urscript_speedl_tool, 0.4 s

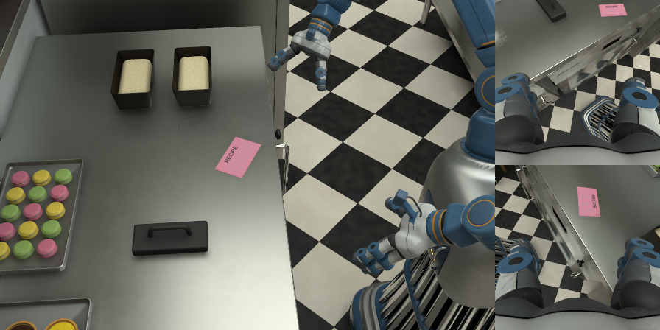R 119 904 1129, -44 64 -63, -86 -12 49, 115, tips 0 -72 116, 15 70 117, -15 70 117. L 237 841 578, -62 67 40, 48 -8 87, 115, tips 0 72 116, 15 -71 117, -15 -71 117. Camera 1039, -1 75 67, 100 2 0

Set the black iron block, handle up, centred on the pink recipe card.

speedl(in_tool([-0.013, -0.001, 0.012, 0.00, 0.00, 0.00]), a=5) # right
rq_move(0) # right
set_thumb([0.000, 0.000, 0.000]) # right
set_index([0.000, 0.000, 0.000]) # right
set_middle([0.000, 0.000, 0.000]) # right
speedl(in_tool([-0.011, -0.002, 0.011, 0.00, 0.00, 0.00]), a=5) # left
rq_move(0) # left
set_thumb([0.000, 0.000, 0.000]) # left
set_index([0.000, 0.000, 0.000]) # left
set_middle([0.000, 0.000, 0.000]) # left
